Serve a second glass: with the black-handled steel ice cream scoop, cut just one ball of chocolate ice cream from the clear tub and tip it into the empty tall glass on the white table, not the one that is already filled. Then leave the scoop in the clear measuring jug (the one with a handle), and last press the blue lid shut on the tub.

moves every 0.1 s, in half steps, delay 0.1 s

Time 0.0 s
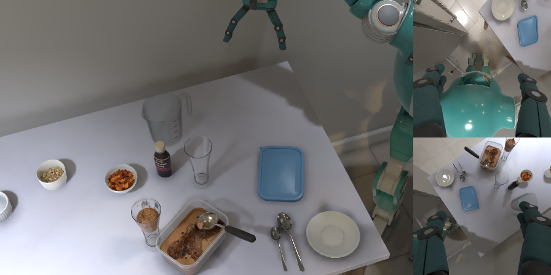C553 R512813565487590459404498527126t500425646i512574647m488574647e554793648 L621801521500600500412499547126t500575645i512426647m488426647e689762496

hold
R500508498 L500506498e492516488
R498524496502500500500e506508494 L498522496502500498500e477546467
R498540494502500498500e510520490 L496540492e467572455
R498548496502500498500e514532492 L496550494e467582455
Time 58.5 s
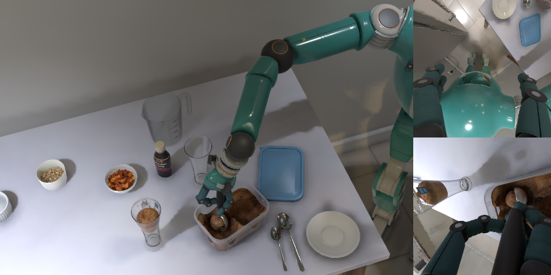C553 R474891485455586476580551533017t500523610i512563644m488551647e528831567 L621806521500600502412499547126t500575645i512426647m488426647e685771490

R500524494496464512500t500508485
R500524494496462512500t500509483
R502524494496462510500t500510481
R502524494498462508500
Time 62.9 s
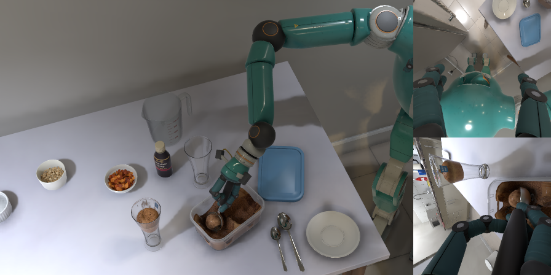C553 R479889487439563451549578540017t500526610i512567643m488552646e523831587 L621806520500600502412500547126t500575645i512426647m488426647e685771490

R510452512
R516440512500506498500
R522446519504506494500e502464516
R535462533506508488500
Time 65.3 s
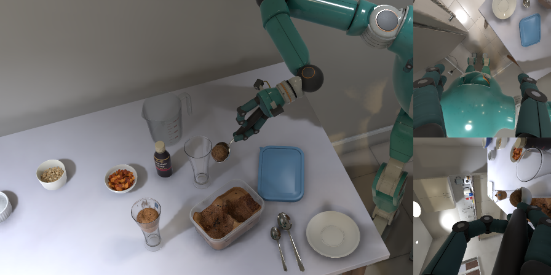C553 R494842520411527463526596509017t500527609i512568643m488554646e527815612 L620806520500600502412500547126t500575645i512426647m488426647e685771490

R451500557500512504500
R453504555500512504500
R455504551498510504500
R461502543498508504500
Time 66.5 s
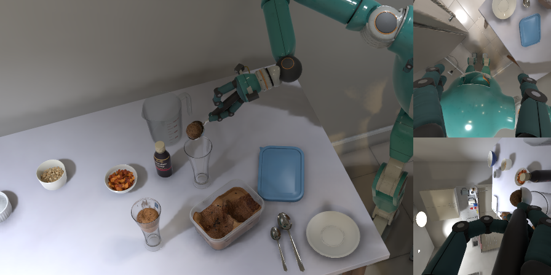C553 R479842536407522472521597508017t500527609i512568643m488554646e532810625 L620806520500600502412500547126t500575645i512426647m488426647e685771490

R510512482530480511500
R510512482530478511500
R510512484530480509500
R510512484530480507500
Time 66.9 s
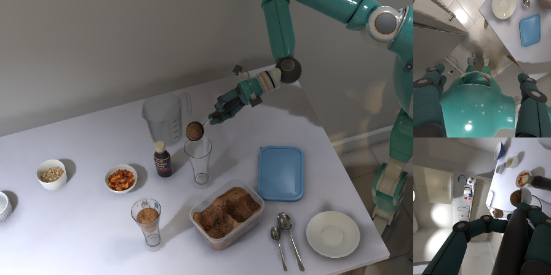C553 R482845532410522462509593535017t500526610i512568643m488554646e533809626 L620806520500600502412500547126t500575645i512426647m488426647e685771490

R510512484530478507500
R510510484530478507500e504502508
R510510484532480507500e500506506
R512510486530480509500
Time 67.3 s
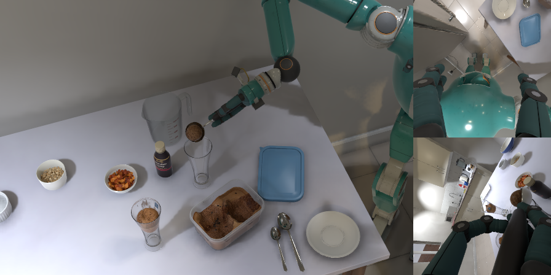C553 R484848529415527454498585553017t500527609i512568643m488554646e534809627 L620806520500600502412500547126t500575645i512426647m488426647e685771490

R512510488528480507500
R510512492528482507500
R510508492526484507500
R510510492526484507500
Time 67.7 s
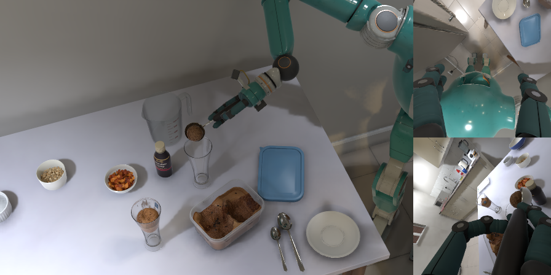C553 R486850526421533448483569570017t500527609i512568643m488554646e534809628 L620806520500600502412500547126t500575645i512426647m488426647e685771490

R510510492526482507500
R510510494526482505500
R510510494526484505500
R510512496526484507500
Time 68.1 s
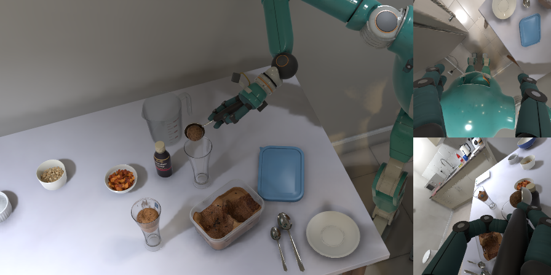C553 R489853524426539445470553579017t500526610i512568643m488554646e534809629 L620806520500600502412500547126t500575645i512426647m488426647e685771490

R510514498526482507500
R510512498526482507500
R510512500526484507500
R510514500526484507500
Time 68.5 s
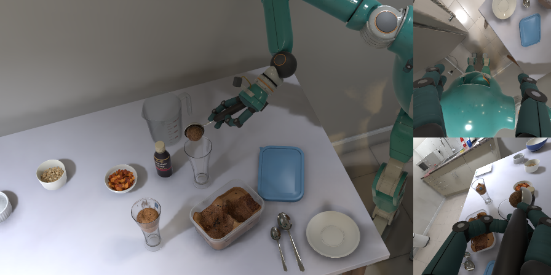C553 R491856524431546444457536583017t500527609i512568643m488554646e535808629 L620806520500600502412500547126t500575645i512426647m488426647e685771490

R510514500526482505500
R510514500526482505500
R508512500524486505500
R506508500514492504500
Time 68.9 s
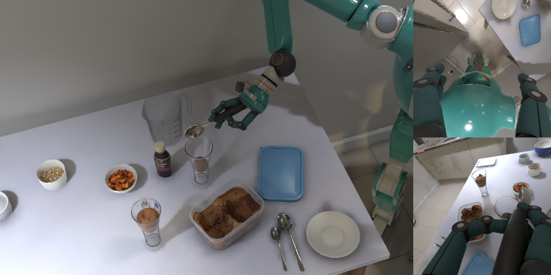C553 R493859524436554445445518582017t500526609i512568643m488553646e535808629 L620806520500600502412500547126t500575645i512426647m488426647e685771490

hold
hold
hold
hold
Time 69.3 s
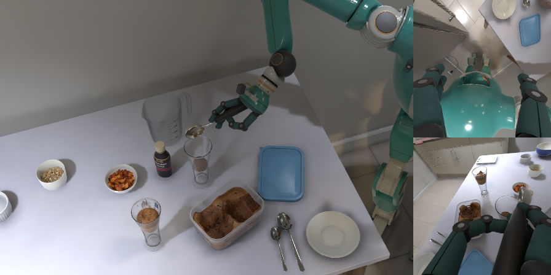C553 R493860524437555446443514581017t500526610i512568643m488553646e535808629 L620806520500600502412500547126t500575645i512426647m488426647e685771490

hold
hold
hold
hold
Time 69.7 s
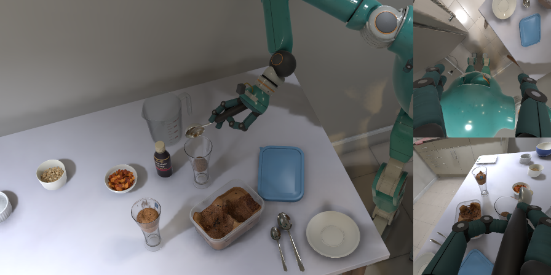C553 R493860524437555446443514581017t500527609i512568643m488553646e535808629 L620806520500600502412500547126t500575645i512426647m488426647e685771490

hold
hold
hold
hold
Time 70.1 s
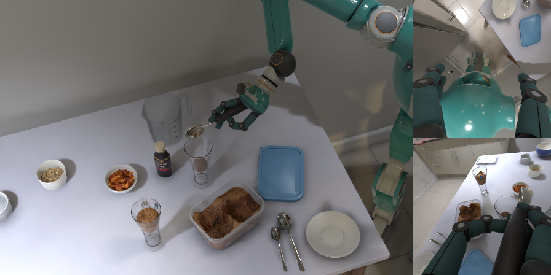C553 R493860524437555446443514581017t500526610i512568643m488553646e535808629 L620806520500600502412500547126t500575645i512426647m488426647e685771490

hold
hold
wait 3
R486488508494508496500
R470478519486516488500
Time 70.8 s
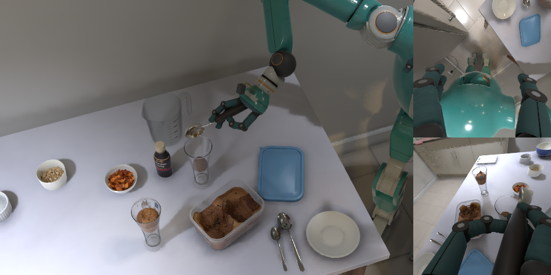C553 R493860524437555446443514581017t500527609i512568643m488553646e535808629 L620806520500600502412500547126t500575645i512426647m488426647e685771490

R463472523480522484500
R461470525478524485500
R459472525478524485500
R459474527478524485500
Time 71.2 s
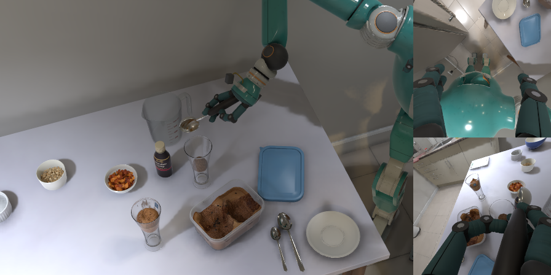C553 R486855529434555448458531585017t500526609i512568643m488553646e537806632 L620806520500600502412500547126t500575645i512426647m488426647e685771490

R461476527480524484500
R461480527480526484500
R461484527480528486500
R463488527482528486500
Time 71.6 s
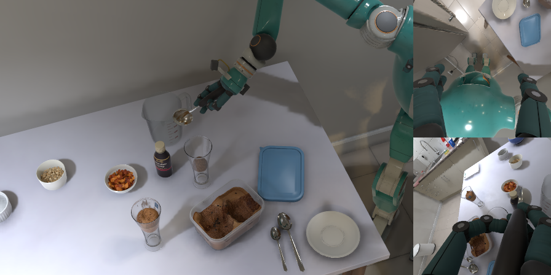C553 R477850535432555452479549585017t500526609i512569643m488553646e539805634 L620806520500600502412500547126t500575645i512426647m488426647e685771490

R463488527482528486500
R461488527482528486500
R461488527482528486500
R463488527482528486500
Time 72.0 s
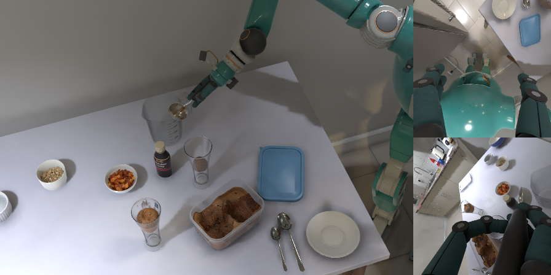C553 R468847541428556459503561579017t500527609i512569643m488554646e539805634 L620806520500600502412500547126t500575645i512426647m488426647e685771490

R463490527482528486500
R463492529482528488500
R463494529482528488500
R465496531482530486500
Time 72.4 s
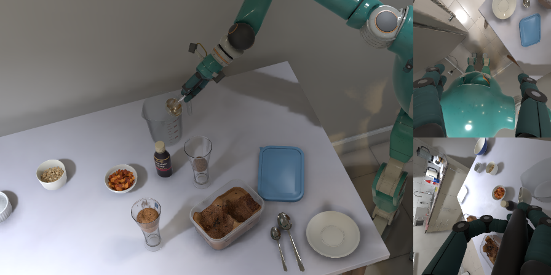C553 R459845547426558466525570566018t500526609i512569643m488553646e538806633 L620806520500600502412500547126t500575645i512426647m488426647e685771490

R465496533484530486500
R465498533486530488500
R467502533486532488500
R467504535486532488500
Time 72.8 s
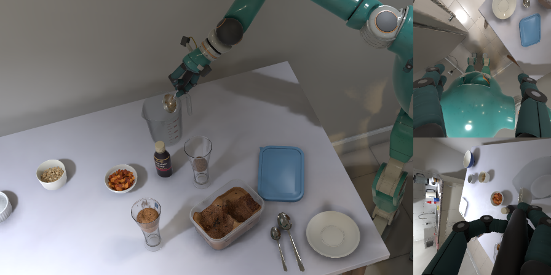C553 R451844555425562476546574549017t500527609i512569643m488553646e537806632 L620806520500600502412500547126t500575645i512426647m488426647e685771490

R467506537486532488500
R467508537486532488500
R469508537486532488500
R469508537486532488500
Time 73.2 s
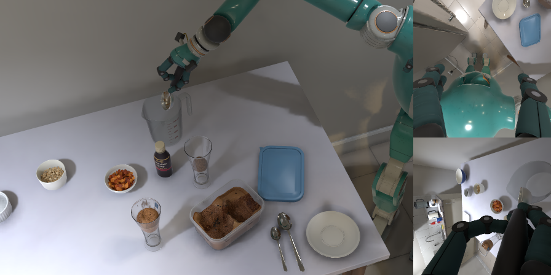C553 R444846563426566487562574527017t500527609i512569643m488553646e535808629 L620806520500600502412500547126t500575645i512426647m488426647e685771490

R467508537488532488500
R467506537488532488500
R471506535488530490500
R475506531488526492500
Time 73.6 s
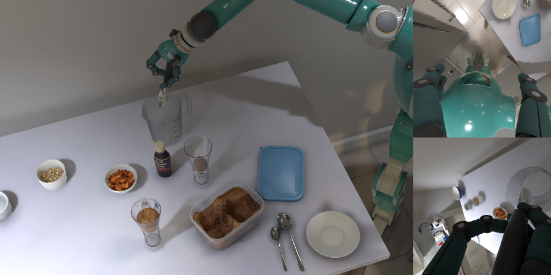C553 R437848571431572497572569504018t500526609i512569643m488553646e532810624 L620806520500600502412500547126t500575645i512426647m488426647e685771490

R484504516494516494500
R496502504
hold
hold
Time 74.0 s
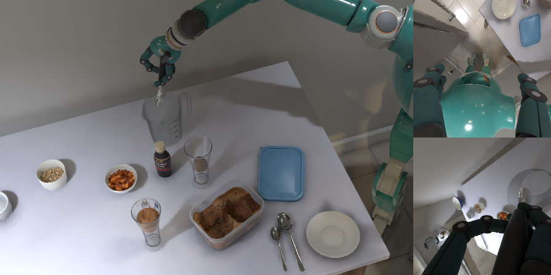C553 R433849576434575502575566491017t500527609i512569643m488553646e530811621 L620806520500600502412500547126t500575645i512426647m488426647e685771490

hold
hold
R500498500
R500496498
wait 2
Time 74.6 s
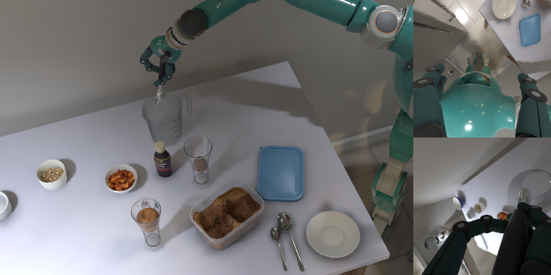C553 R433849576434575502574566491018t500526609i512569643m488553646e530811621 L620806520500600502412500547126t500575645i512426647m488426647e685771490

R500500500
hold
R500512500
R500534500
R498554500
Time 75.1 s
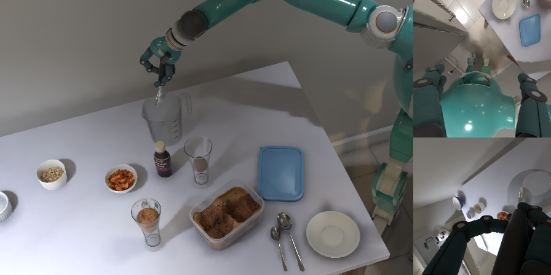C553 R433851576434575502574566491017t500527609i512569643m488553646e530811621 L620806520500600502412500547126t500575645i512426647m488426647e685771490

R498564502
R498568502
R498568500
R498570500
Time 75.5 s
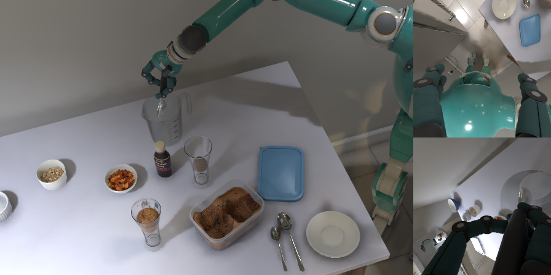C553 R432865576434575502574566491018t500526609i512569643m488553646e530813622 L620806520500600502412500547126t500575645i512426647m488426647e685771490

R498570502
R498566500
R500556500
R500546500
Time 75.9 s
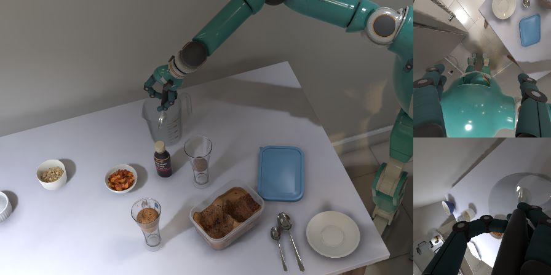C553 R432878577434575502574566491018t500526609i512569643m488553646e529816620 L620806520500600502412500547126t500575645i512426647m488426647e685771490

R500534500
R500526500
R500524500
R502518498
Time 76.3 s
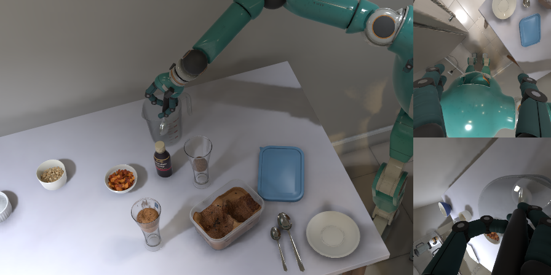C553 R432887577434575502574566491017t500527609i512569643m488553646e528818619 L620806520500600502412500547126t500575645i512426647m488426647e685771490

hold
R500500500
hold
hold
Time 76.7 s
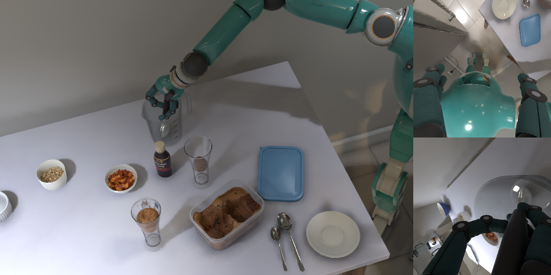C553 R432889577434575502574566491018t500526609i512569643m488553646e527819618 L620806520500600502412500547126t500575645i512426647m488426647e685771490

Rt500489519i500505501m500504502
Rt500481524i500502501m500505501
Rt500481524i500496504m500505501
Rt500478518i500499503m500507500
